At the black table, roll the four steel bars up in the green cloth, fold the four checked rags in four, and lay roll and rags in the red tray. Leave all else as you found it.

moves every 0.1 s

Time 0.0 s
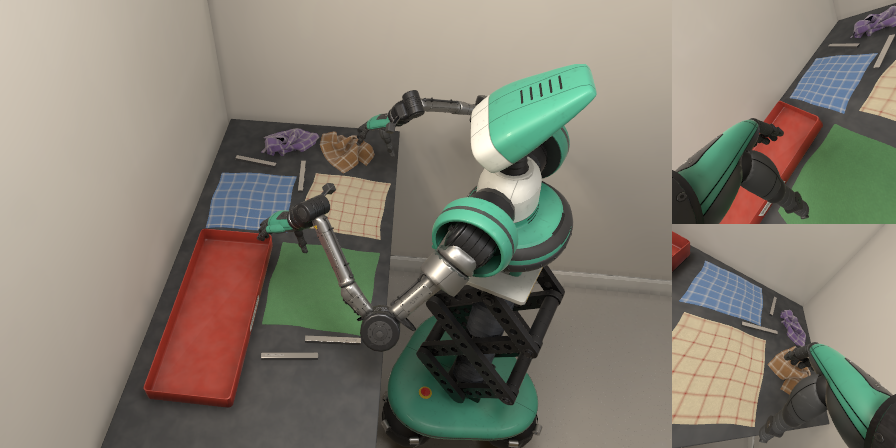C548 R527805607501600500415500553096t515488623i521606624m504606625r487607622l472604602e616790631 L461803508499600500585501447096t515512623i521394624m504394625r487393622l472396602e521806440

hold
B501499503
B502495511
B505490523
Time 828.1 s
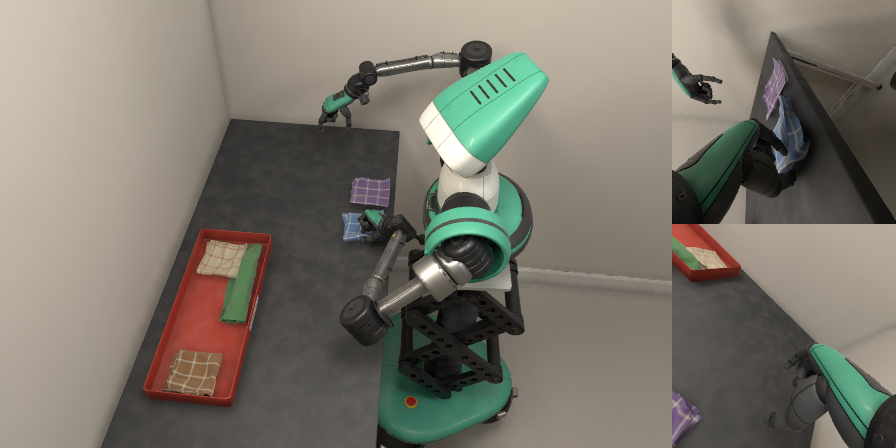C548 R494807635500600500400500495047t515504624i515589625m506543574r490540566l479539559e601750642 L517846550444582506500507400013t514472625i515432626m506457574r490460566l478461559e512803444

Lt501500500i500503499
Lt501498500i500504499
hold
hold
Lt502492498i501507498m500500499r500500499l501500499
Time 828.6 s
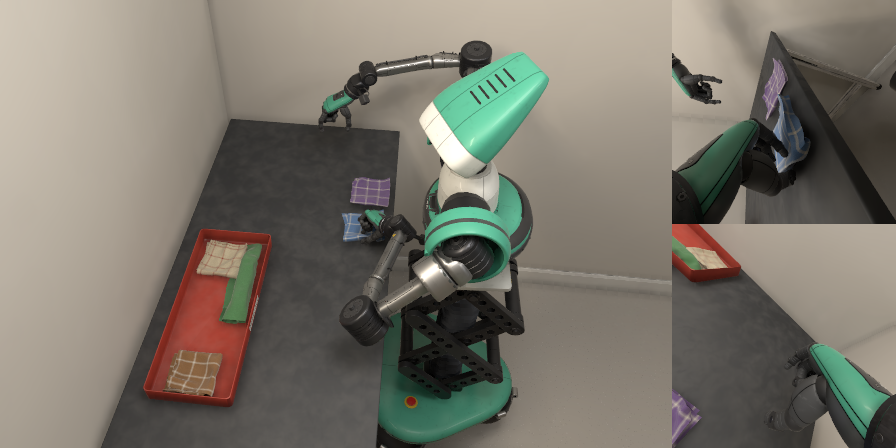C548 R494807635500600500400500495047t515504624i515589625m506543574r490540566l479539559e601750642 L517846550444582506500507400010t514471625i515436625m506457574r490460566l478461559e512803444

Lt503484495i503515495m500500497r500500497l501500497
Lt503480493i503519493
Lt501489496i501510497m500500497r500500497l501500497
Lt500498500i500502500m500500497r500500497
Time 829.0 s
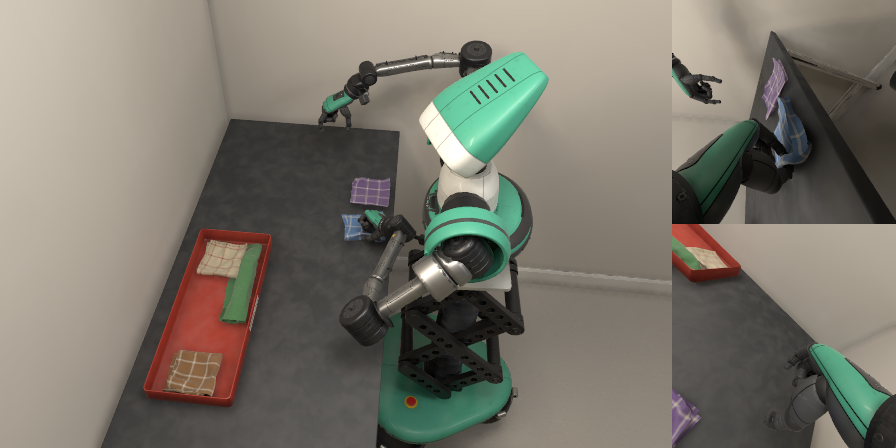C548 R494807635500600500400500495047t515504624i515589625m506543574r490540566l479539559e601750642 L517846550444583506500507400000t515461622i516445623m506457570r490460562l479461556e512803444

Lt500500501i500500501m500500497r500500497l500500498
Lm500500497r500500497l500500498
Li500499501m500500497l500499498
Li500500501m500499498r499499499l500499499
Lt500498500i500501500l500499500
Lt500496499i500503499r500498499l500499500
Lt501494498i501505498m500500499l500499499
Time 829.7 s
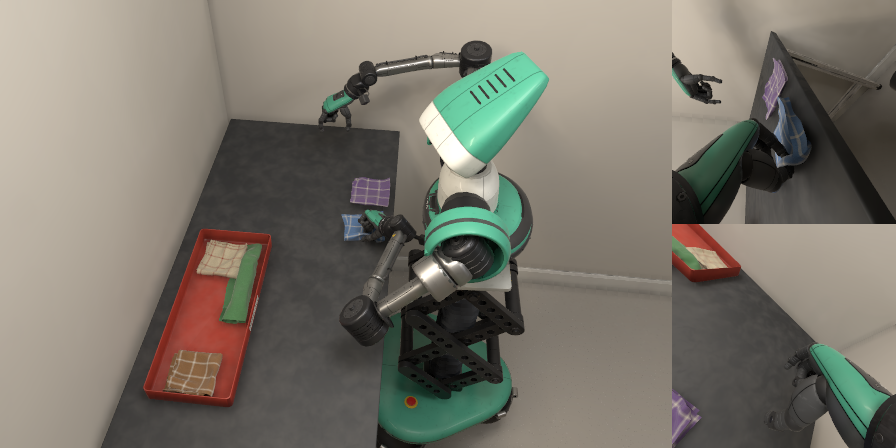C548 R494807635500600500400500495047t515504624i515589625m506543574r490540566l479539559e601750642 L517846550444583506500507400000t515462623i516444624m506456565r490458558l478459552e512803444

Lt500496499i500502499
hold
Lt501495499i501504499m500500499
Lt501497499i501503499
hold
L500498500499500500500t500495499i500504499
L500495500t501494498i501506498r499499499l500500499
L500490501498500500500t500495499i500504499m500499499r499499498
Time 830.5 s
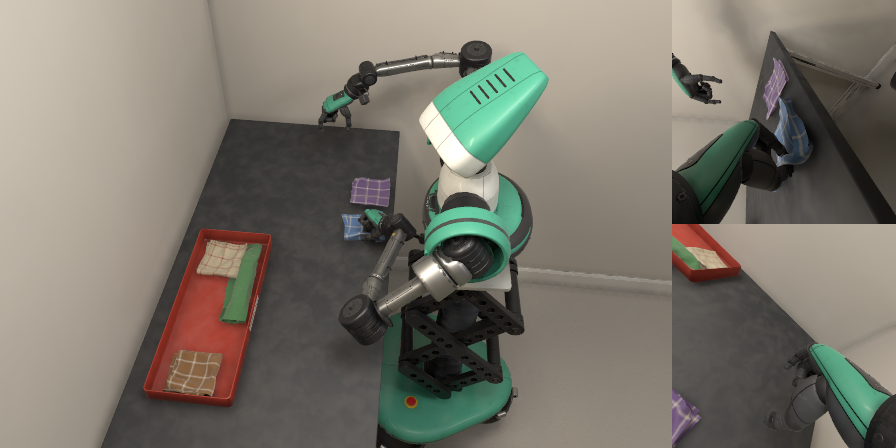C548 R494807635500600500400500495047t515504624i515589625m506543574r490540566l479539559e601750642 L517845550444583505500506400000t515461623i517445624m506456564r490457557l478459552e511803444

L499486502t500497499i500503499r500500499
L499483503498500500500m500500501l501500500
L499480504t501497499r500500501l501500501
L498478505
